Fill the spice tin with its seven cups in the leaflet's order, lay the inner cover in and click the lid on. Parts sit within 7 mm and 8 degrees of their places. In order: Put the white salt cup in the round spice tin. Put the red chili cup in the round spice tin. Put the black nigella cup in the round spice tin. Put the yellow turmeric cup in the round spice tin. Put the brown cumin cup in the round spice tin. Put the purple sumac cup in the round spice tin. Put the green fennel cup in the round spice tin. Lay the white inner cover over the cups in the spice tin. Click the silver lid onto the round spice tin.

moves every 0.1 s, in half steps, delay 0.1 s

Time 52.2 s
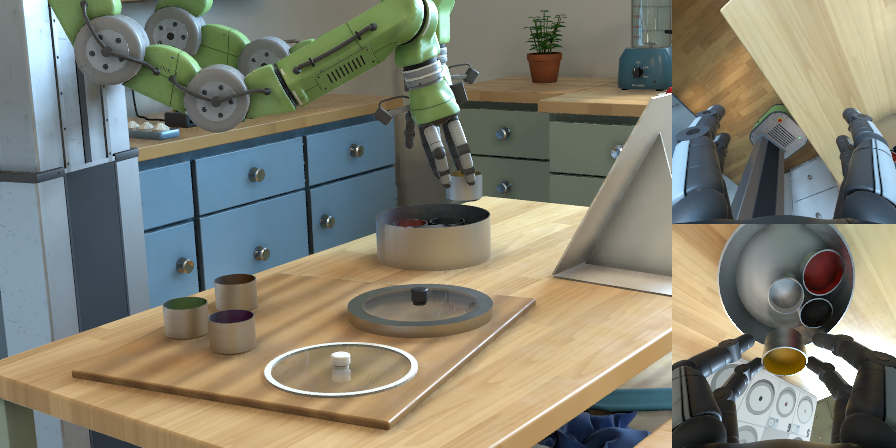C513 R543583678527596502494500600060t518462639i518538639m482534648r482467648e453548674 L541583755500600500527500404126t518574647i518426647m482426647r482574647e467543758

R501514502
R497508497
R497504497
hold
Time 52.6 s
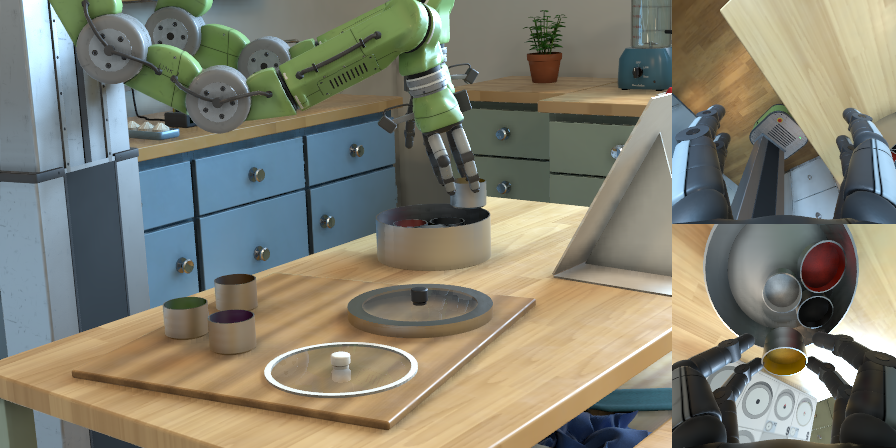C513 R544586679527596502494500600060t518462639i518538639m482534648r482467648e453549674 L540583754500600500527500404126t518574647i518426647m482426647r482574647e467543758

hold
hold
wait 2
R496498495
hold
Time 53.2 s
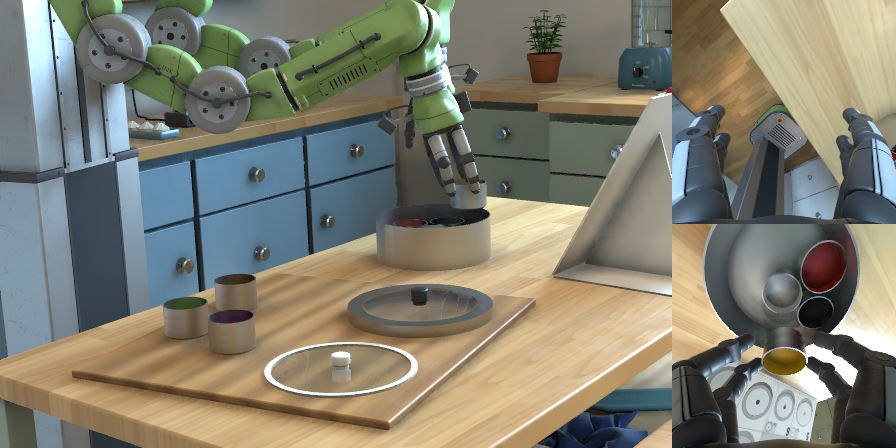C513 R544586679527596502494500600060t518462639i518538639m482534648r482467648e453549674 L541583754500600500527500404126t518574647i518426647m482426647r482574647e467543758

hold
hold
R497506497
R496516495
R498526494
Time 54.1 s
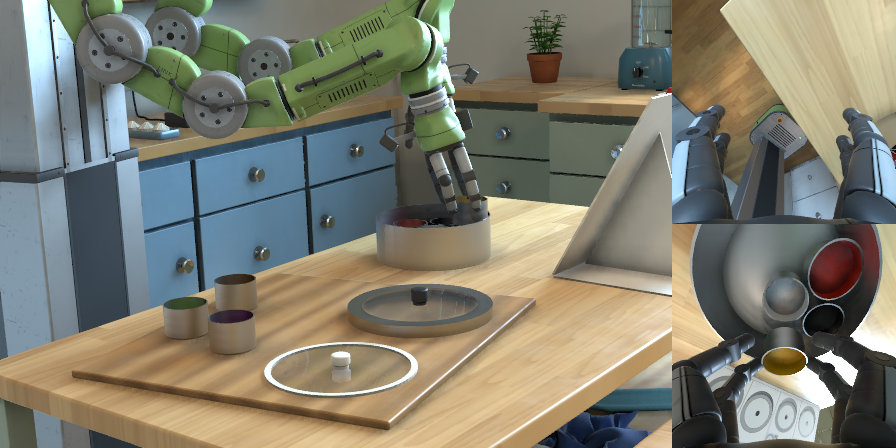C513 R544594678527596502494500600060t518462639i518538639m482534648r482467648e452551674 L541583754500600500527500404126t518574647i518426647m482426647r482574647e467543758

R496534500
R498530501
R496524502
R498514501
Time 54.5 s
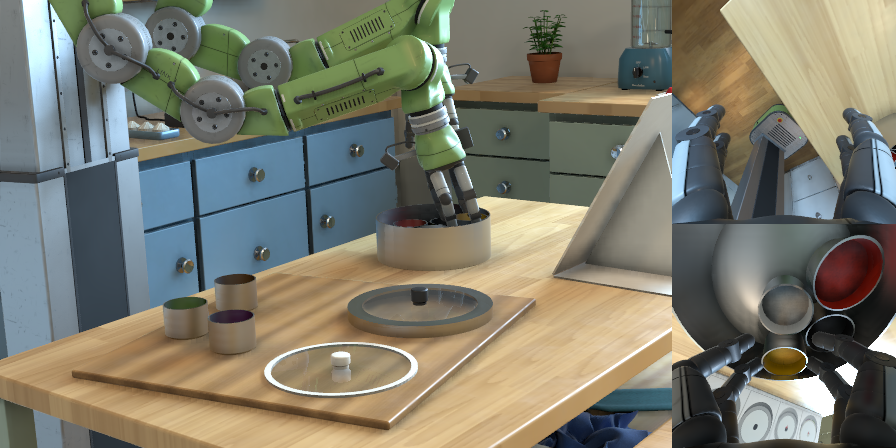C513 R544601678527596502494500600060t518462639i518538639m482534648r482467648e451552674 L541583754500600500527500404126t518574647i518426647m482426647r482574647e467543758

R498506501
hold
hold
Rm500507500r500494500
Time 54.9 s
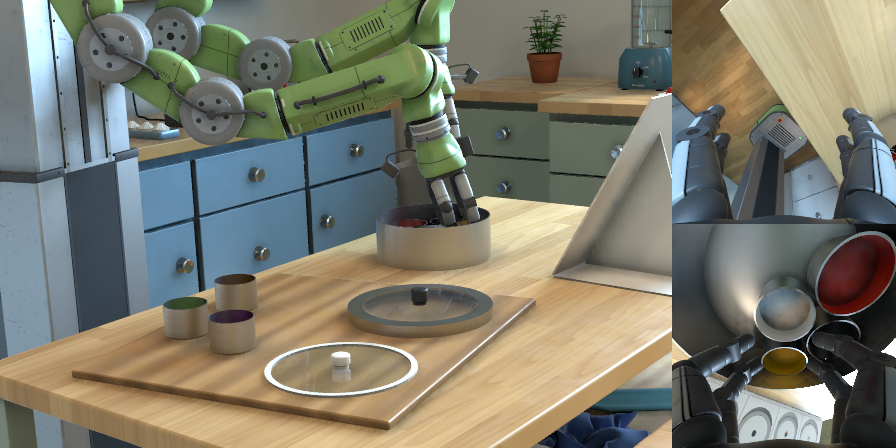C513 R545603678527596502494500600060t518462639i518538639m482534648r482467648e451553674 L541583754500600500527500404126t518574647i518426647m482426647r482574647e467543758

R497498499m500510500r500490500
Rm500511500r500489500
Rm500505499r500495499
Rm500499499r500501499
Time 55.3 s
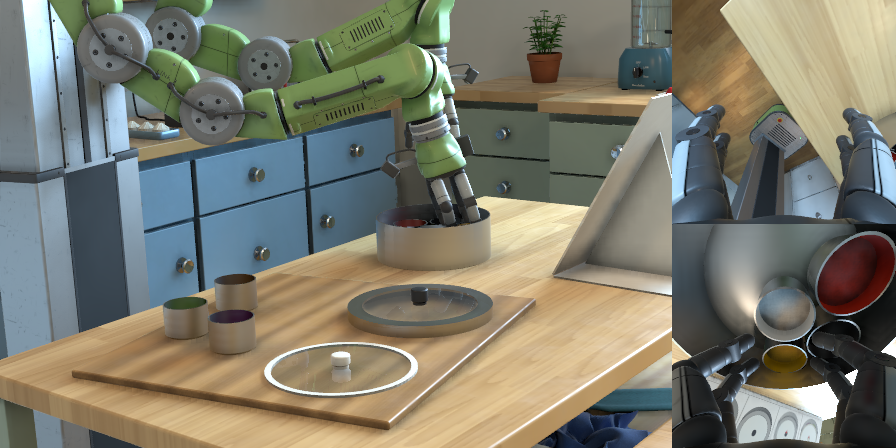C513 R545603678527596502494500600060t518462639i518538639m482542648r482459648e451553674 L541583754500600500527500404126t518574647i518426647m482426647r482574647e467543758

R497500499m500496500r500504499
Rr500506499
Rm500498500r500502500
Rr500499500
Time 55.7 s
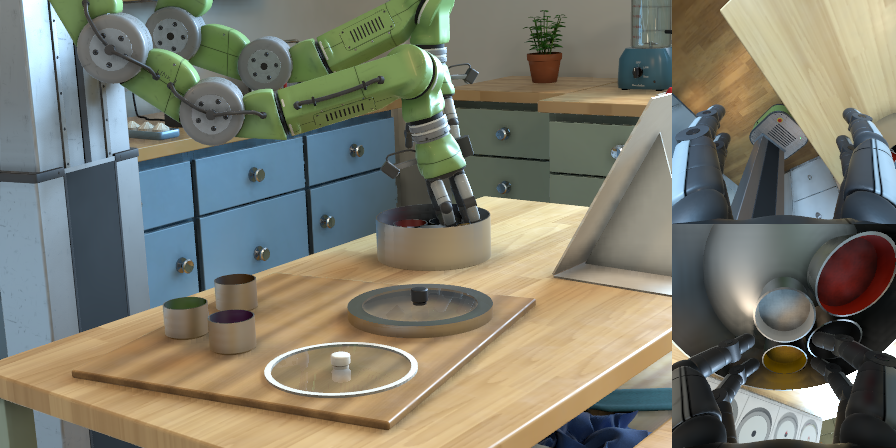C513 R545604678527596502494500600060t518462639i518538639m482540648r482463647e451553674 L541583754500600500527500404126t518574647i518426647m482426647r482574647e467543758

Rm500499499
Rm500500499
hold
R497494499
R497480499
R497460499
R493436494500498500500
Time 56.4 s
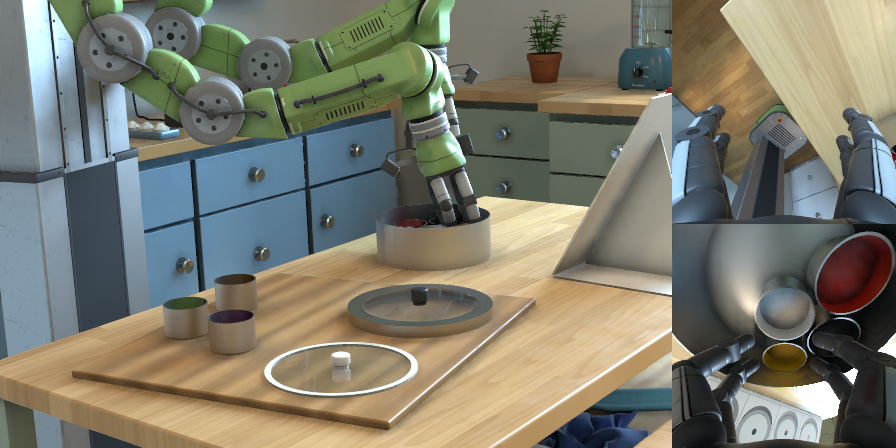C513 R545602678527596502494500600060t518462639i518538639m482539647r482461647e451553674 L541583754500600500527500404126t518574647i518426647m482426647r482574647e467543758

R485420487
R463430464500494500500
R441452440500488500500
R427476427501484502500
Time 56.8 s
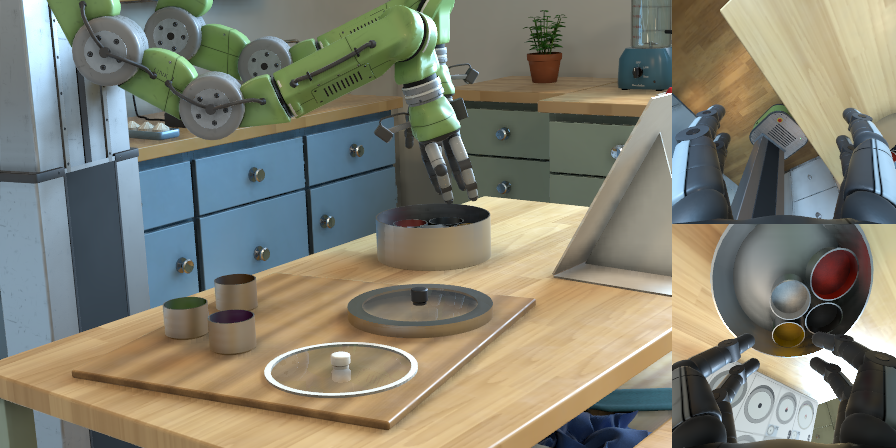C513 R541587674528596503491500600060t518462639i518538639m482539647r482461647e450551672 L541583755499600500527500404126t518574647i518426647m482426647r482574647e467543758

R423492422501484502500
R423500422500484500500
R422502425498484501500
R419502428498484501500
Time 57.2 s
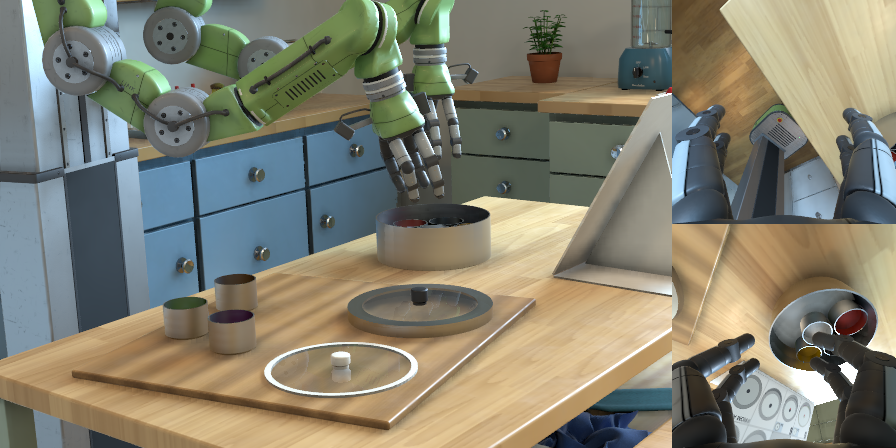C513 R525584659529596506480500598060t518462639i518538639m482539647r482461647e438556666 L540583754499600500527500404126t518574647i518426647m482426647r482574647e467543758

R416500427501484502500
R417500429501484502500
R415502430500484500500
R413502431500484500500
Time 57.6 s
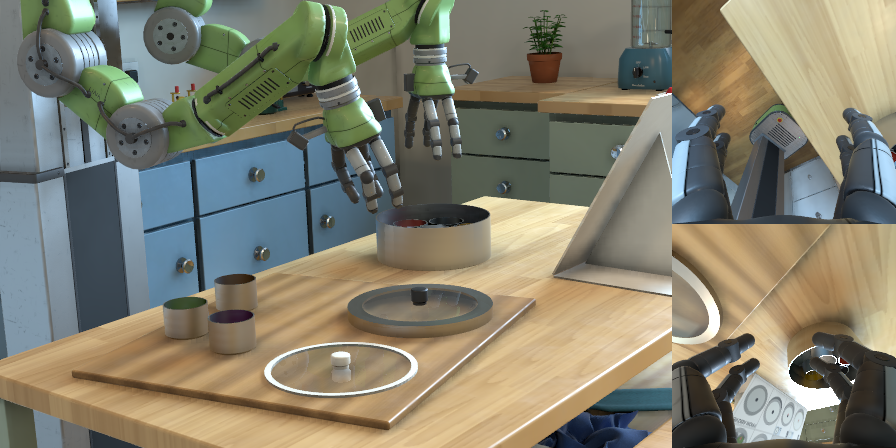C513 R508584643528596510468500595060t518462639i518538639m482539647r482461647e426559661 L540583754499600500527500404126t518574647i518426647m482426647r482574647e467543758

R412500433501484502500
R411500436501482502500
R410502439500482500500
R409502441498484501500
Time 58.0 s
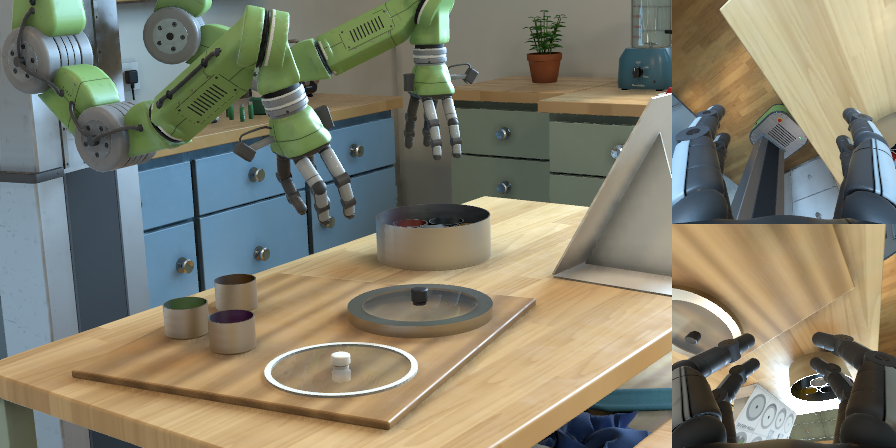C513 R492584631528595513458500591060t518462639i518538639m482539647r482461647e416558660 L540583754500600500527500404126t518574647i518426647m482426647r482574647e467543758

R407502442498484501500
R412502449501486502500
R421504454501486502500
R432508460501488502500
